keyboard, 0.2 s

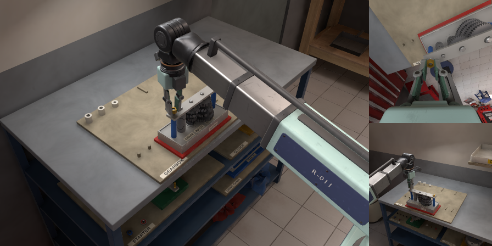R -25 656 815, 0 100 0, 88 0 48, 16. Base. Camera 826, 1 66 75, 100 -1 0

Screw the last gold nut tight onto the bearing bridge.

> f1 x8
